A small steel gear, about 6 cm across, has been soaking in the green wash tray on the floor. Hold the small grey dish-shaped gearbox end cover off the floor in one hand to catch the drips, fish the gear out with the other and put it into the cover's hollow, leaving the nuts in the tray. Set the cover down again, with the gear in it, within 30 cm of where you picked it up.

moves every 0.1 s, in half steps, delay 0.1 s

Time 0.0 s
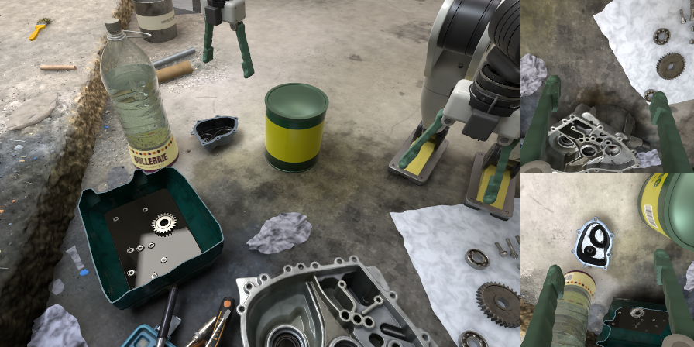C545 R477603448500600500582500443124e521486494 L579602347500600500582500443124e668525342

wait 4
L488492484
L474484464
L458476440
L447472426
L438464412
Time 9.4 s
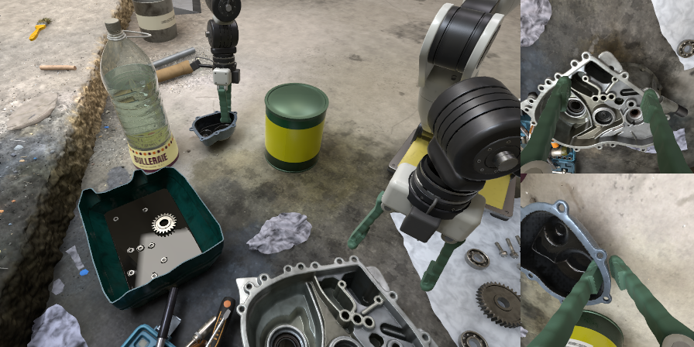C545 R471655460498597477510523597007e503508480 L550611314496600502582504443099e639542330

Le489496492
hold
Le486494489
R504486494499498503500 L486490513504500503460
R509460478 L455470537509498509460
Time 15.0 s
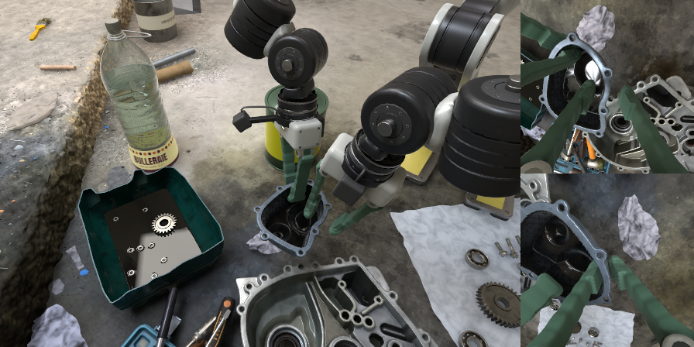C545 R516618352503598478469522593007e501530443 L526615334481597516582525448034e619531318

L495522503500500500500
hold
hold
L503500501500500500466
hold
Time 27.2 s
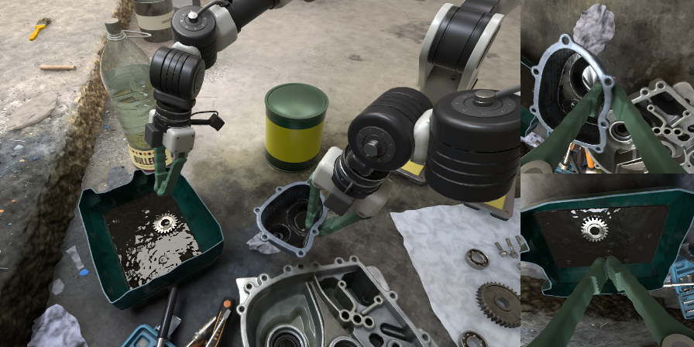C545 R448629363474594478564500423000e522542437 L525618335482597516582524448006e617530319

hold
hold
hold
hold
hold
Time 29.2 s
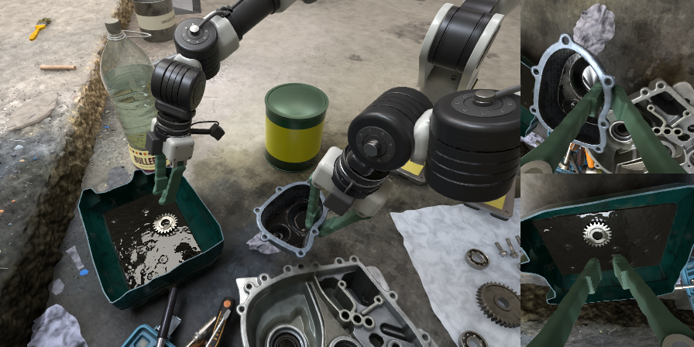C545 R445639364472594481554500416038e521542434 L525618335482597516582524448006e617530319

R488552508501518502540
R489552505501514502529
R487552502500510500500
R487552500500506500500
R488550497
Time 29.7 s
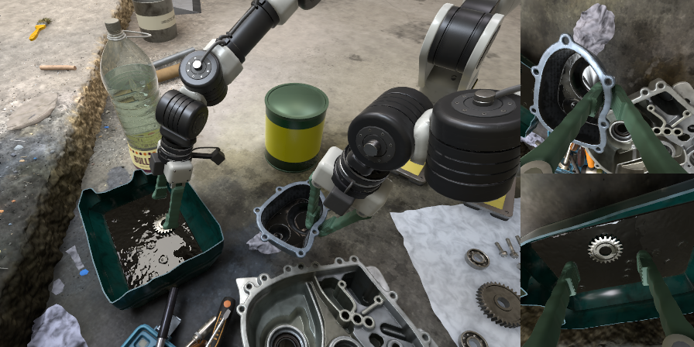C545 R442652366470594485545500411082e517542423 L525618335482597516582524448006e617530319

R488546494
R490540494
R496524495
R500508500
hold
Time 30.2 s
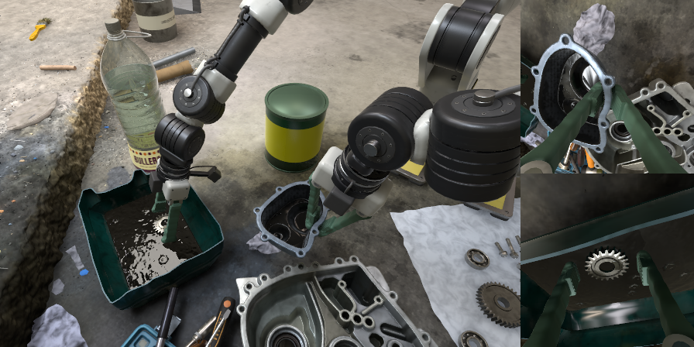C545 R440662364470594485545500411082e512539413 L525618335482597516582524448006e617530319

R500500500500502500460
R500500500500502500460
R500500500500500500460
R498498501500500500460
R500498500500500500460
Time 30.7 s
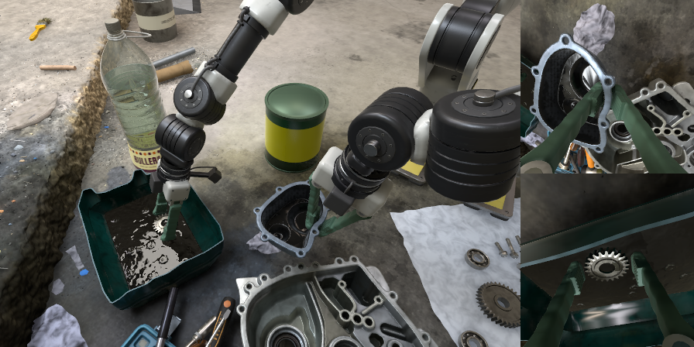C545 R440662365470594485544500410054e512539413 L525618335482597516582524448006e617530319

R500500500500500500490
R499500498500500500490
R499498498500500500490
hold
hold
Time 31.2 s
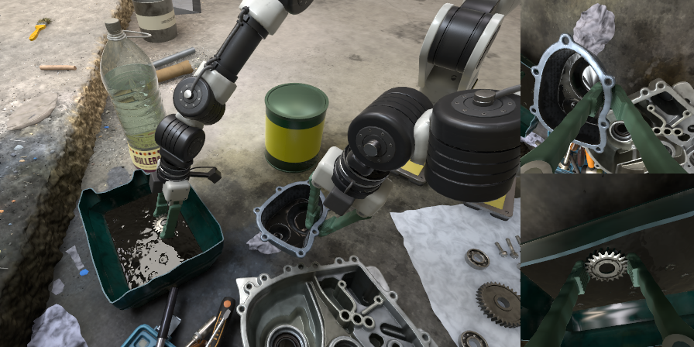C545 R440662364470594485544500410052e512539413 L525618335482597516582524448006e617530319

hold
hold
hold
hold
hold
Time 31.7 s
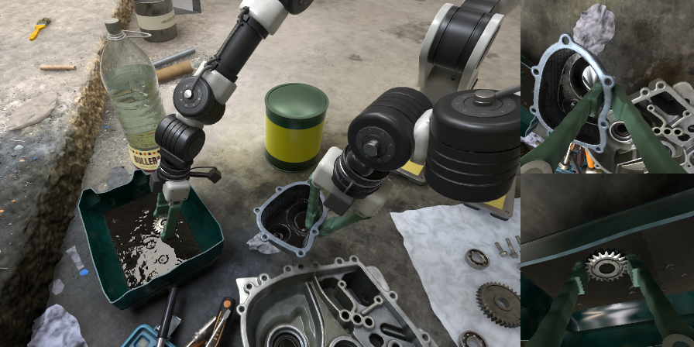C545 R440662364470594485544500410052e512539413 L525618335482597516582524448006e617530319

R498498501
hold
hold
hold
hold
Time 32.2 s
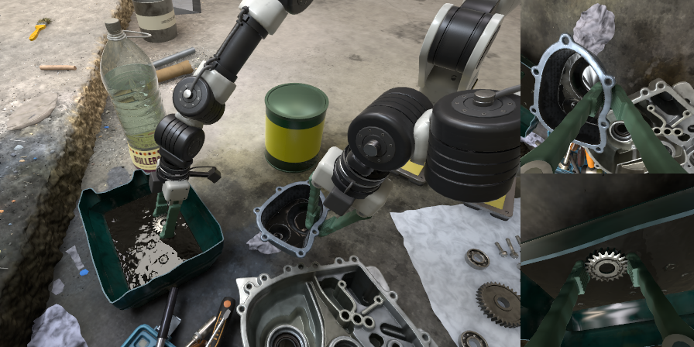C545 R440662364470594485544500410052e512539413 L525618335482597516582524448006e617530319

hold
hold
hold
hold
hold
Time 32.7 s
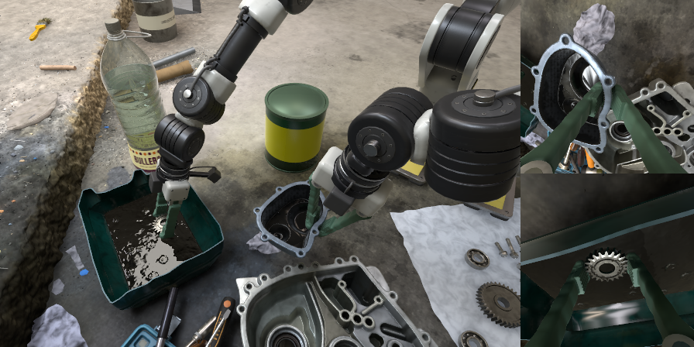C545 R440662364470594485544500410052e512539413 L525618335482597516582524448006e617530319

hold
hold
hold
hold
hold
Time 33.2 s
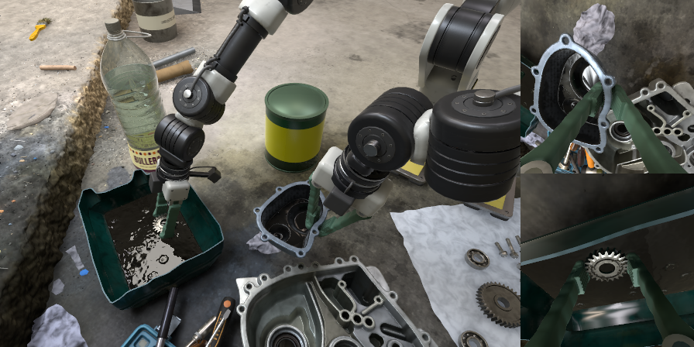C545 R440662364470594485544500410052e512539413 L525618335482597516582524448006e617530319

hold
hold
hold
R503474501
R505448502
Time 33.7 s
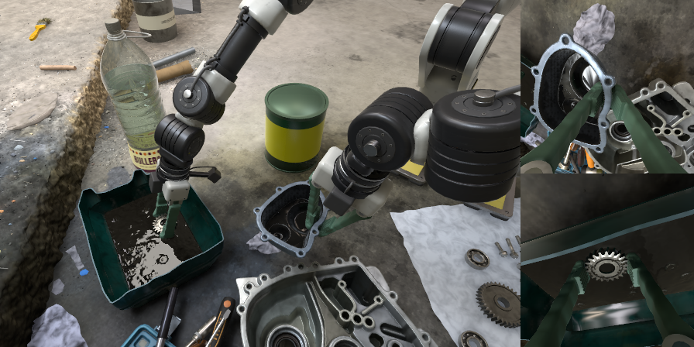C545 R440661364470594485544500410052e513540415 L525618335482597516582524448006e617530319

R508428503
R510418502498498501490
R516408501498490501490
R528400493500472500490
R540396486499456498500
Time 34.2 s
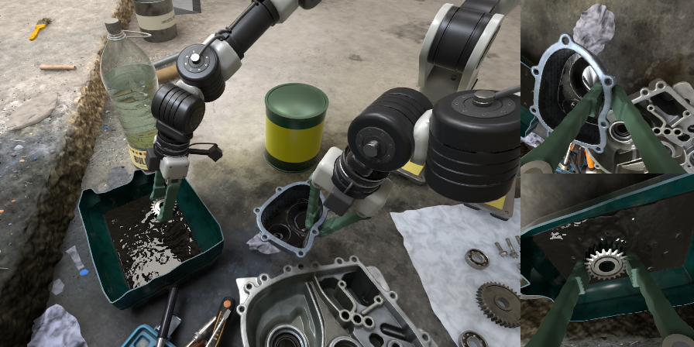C545 R445637364470594482552500415050e522542433 L525618335482597516582524448006e617530319

R548402480498446496500
R551412478500442496500
R553418477501440497500
R555422476501438497500e475494494
R563428470500436496500e444480502
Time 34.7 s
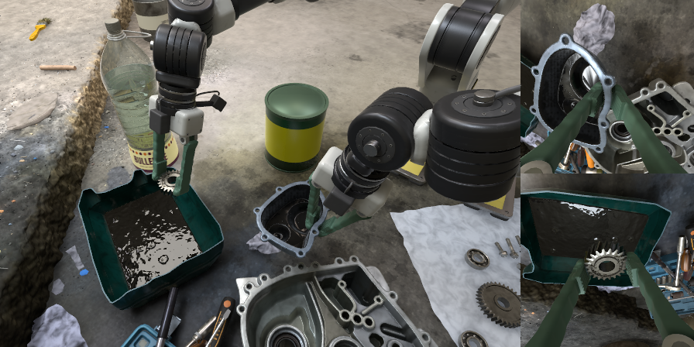C545 R458613359483594470588500452050e523542439 L525618335482597516582524448006e617530319

R577440466499432494500e418464514
R593458463499428494500e409454519
R606478458501428493500e407450513
R615492457501428493500e409448499
R615498459499428494500e433464476
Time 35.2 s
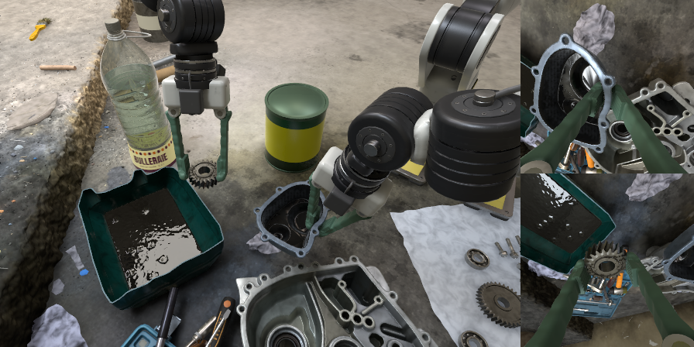C545 R480604349504594467600498506050e501531442 L525618335482597516582524448006e617530319

R612498460500430496500e459482455
R607498460500434496500e461484441
R596500464500442496500e456478439
R573500472500454496500e461478446
R549498481501468497500e474484459
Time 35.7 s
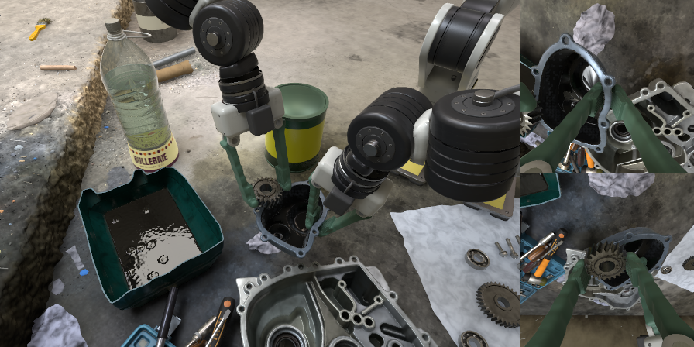C545 R507604339523594475580496560050e491526429 L525618335482597516582524448006e617530319

R524498491499484498500e488492479
hold
hold
hold
hold
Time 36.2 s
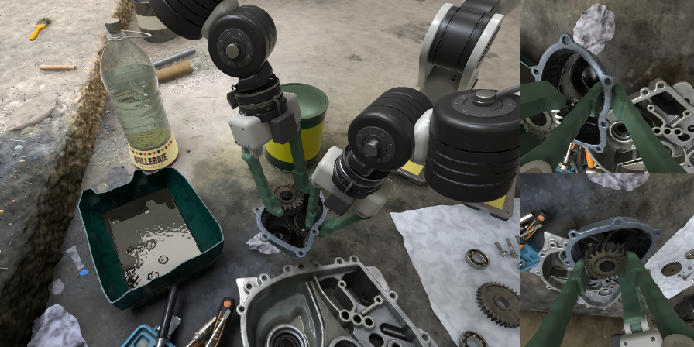C545 R512604337527594478573495568050e489525426 L525618335482597516582524448006e617530319

hold
R500500500
hold
R500500500
hold
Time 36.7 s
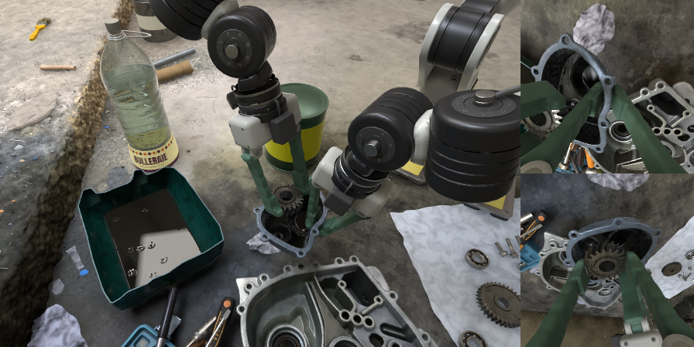C545 R512604337526594478573496568050e489525426 L525618335482597516582524448006e617530319

hold
R506518495502500499500e498498490
R511538490e496498482
R509548491502500499500e504504485
R505546497
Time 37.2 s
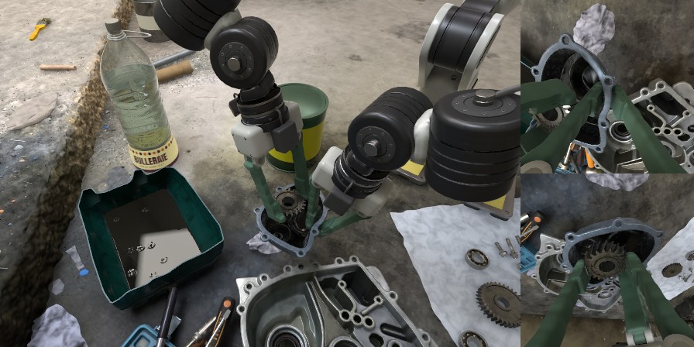C545 R513611336527594479573494568050e490525423 L525618335482597516582524448006e617530319

R503536501
R501526502
R501514502
hold
hold
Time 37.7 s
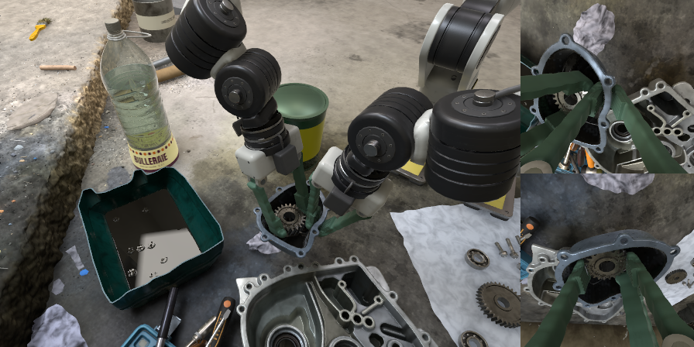C545 R514617336527594479573494568050e492527423 L525618335482597516582523448006e617530319

R500498500500500500510
R500500500500500500509
hold
hold
hold
